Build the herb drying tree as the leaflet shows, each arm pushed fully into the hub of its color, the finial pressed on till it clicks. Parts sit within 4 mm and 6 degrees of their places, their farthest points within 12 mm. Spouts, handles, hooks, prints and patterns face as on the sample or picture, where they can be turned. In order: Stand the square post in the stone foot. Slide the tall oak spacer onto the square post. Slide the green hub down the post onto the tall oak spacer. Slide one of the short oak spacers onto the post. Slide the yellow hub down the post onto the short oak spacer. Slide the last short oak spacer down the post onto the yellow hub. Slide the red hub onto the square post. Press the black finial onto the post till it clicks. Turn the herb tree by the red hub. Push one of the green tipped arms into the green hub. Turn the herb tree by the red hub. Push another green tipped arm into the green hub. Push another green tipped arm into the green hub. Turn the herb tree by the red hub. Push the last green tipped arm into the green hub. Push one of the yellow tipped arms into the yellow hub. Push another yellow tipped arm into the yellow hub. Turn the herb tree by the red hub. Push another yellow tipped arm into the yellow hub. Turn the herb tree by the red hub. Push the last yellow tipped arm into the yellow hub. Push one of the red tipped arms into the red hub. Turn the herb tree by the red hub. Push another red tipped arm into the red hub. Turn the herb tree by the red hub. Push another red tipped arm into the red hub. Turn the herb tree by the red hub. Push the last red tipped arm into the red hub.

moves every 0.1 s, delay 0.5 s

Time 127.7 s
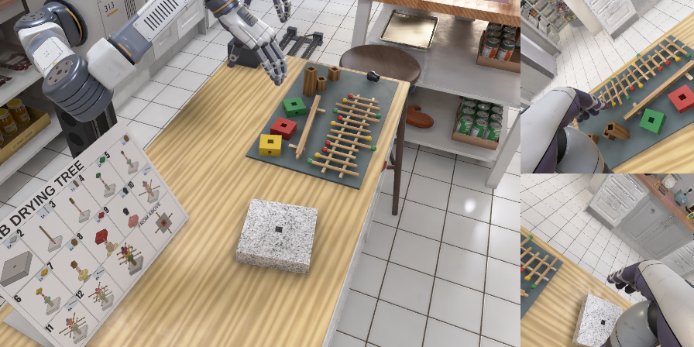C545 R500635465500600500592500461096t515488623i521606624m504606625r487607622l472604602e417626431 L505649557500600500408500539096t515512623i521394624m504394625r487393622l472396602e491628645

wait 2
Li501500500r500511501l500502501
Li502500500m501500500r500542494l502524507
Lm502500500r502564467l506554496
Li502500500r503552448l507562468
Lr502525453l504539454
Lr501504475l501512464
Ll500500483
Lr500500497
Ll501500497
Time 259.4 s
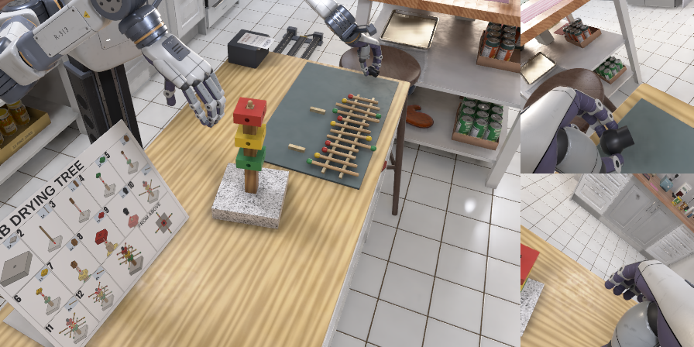C545 R471627419499600501591501458080t515499624i521595625m504594625r488595622l472594607e381622440 L593706581522596481425504434025t514475624i524435626m506435625r490460561l479460555e512642636

L470476458516513496500t504473491i497516495m500511495e509493471
L470476458516513496500t504472490i497517494m500511495r499499499l500499499e508491469
L471477459515512497500e507489468
L471477459515513497500t503475492i497515495m500509496r499499499e506488465
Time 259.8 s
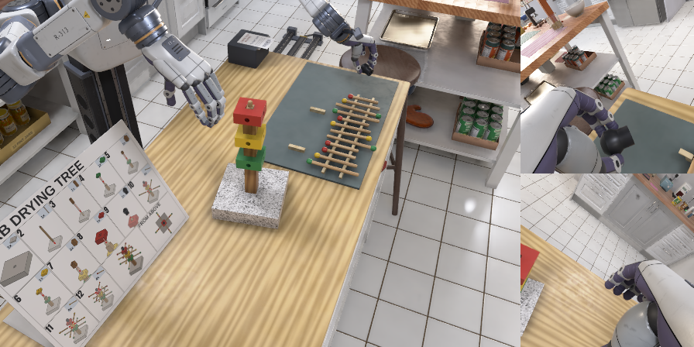C545 R471627419499600501591501458080t515499624i521595625m504594625r488595622l472594607e381622440 L584698569524597493417516446025t514475624i524435626m506435625r490460559l479460553e514640633

L470476458515513496500t503478494i497514496m500508497r500499499e505488464
L470476458516513496500e503487461
L470477458516513496500e501485459
L470477459516513496500e499486460
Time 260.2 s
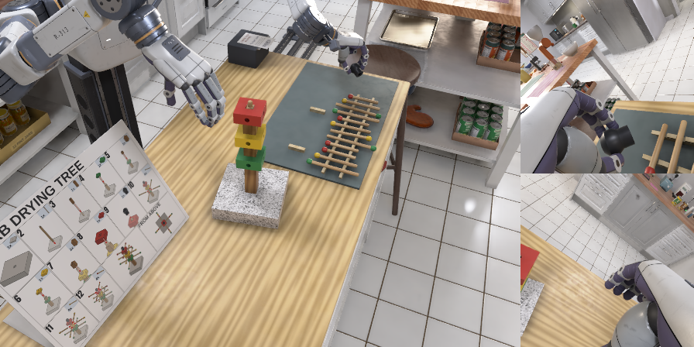C545 R471627419499600501591501458080t515499624i521595625m504594625r488595622l472594607e381622440 L571687551530595511410532469023t515474624i525435626m506436625r490458557l478458551e518635619

L470476458515512496500e496483458
L470477459515512497500e494483459
L470477459515513497500e491482458
L470477459515513496500
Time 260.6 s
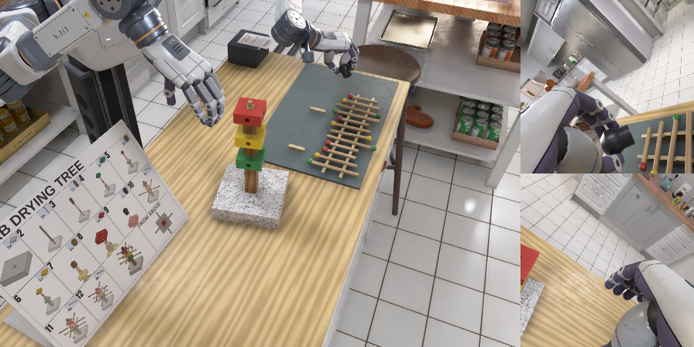C545 R471627419499600501591501458080t515499624i521595625m504594625r488595622l472594607e381622440 L559678535538589525409541493024t515475624i525435626m506436625r490458556l478458551e519630604

L470477459515513496500
L470477460515513496500
L470477460515513496500e482481462
L469477459516513496500e479480462
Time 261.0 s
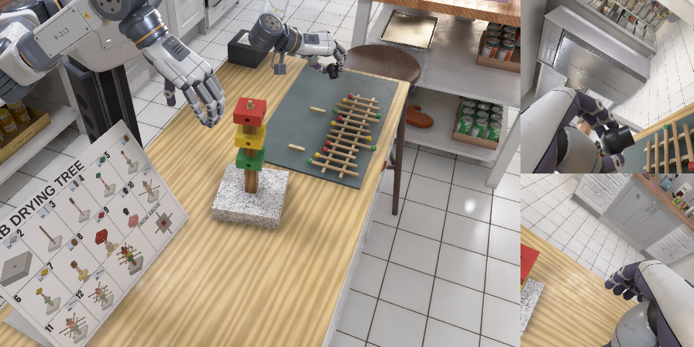C545 R471627419499600501591501458080t515499624i521595625m504594625r488595622l472594607e381622440 L548668519548580535412544518024t515475624i525435626m506436625r490458556l478458551e517623587

L470477460515513496500e477481464
L470478460515513496500t504477493r500499500
L470478460515513496500
L469479459515513496500
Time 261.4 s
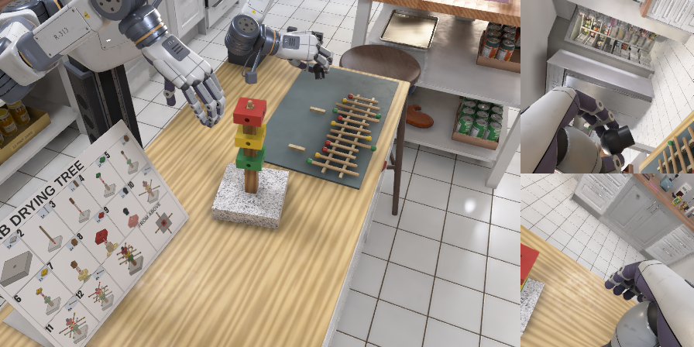C545 R472627419499600501591501458080t515499624i521595625m504594625r488595622l472594607e381622440 L536659503559569541420543542024t515475624i525435626m506436625r490458556l478458551e511617572

L469481460515513496500t504476493i497516495e472487470
L468483459515513496500t504473491i496517494m500510496e470488470
L468484459515513496500t504471490i496518494m500511496e470491472
L468486458515513496500t504469488i496519493m500512495e472501472
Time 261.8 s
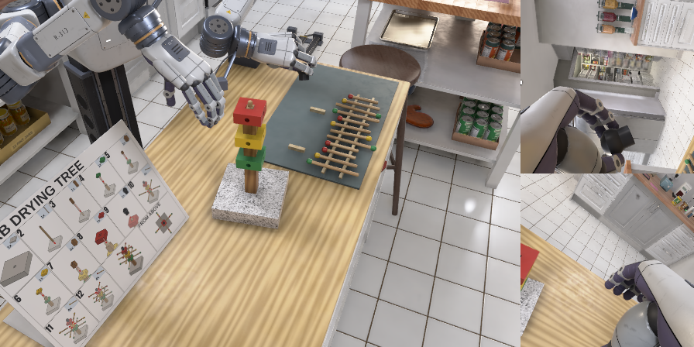C545 R471627419499600501591501458080t515499624i521595625m504594625r488595622l472594607e381622440 L525649487570556544432536564024t515475624i525435626m506436625r490457556l478458551e502610558

L468486459515513496500e477512473
L469488460515513496500e480521473
L471489462514512497500i497520493e481524475
L477494469512510497500e483522480
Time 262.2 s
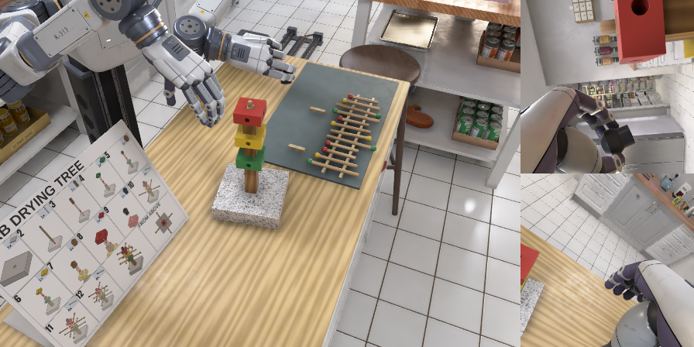C545 R471627419499600501591501458080t515499624i521595625m504594625r488595622l472594607e381622440 L512641471580543541446524581024t516474624i524435626m506436625r490457556l478458551e490606546

L482498477509508497500e486518484
L489502486505505498500e492513491
L495503494502503499500e498510495
hold
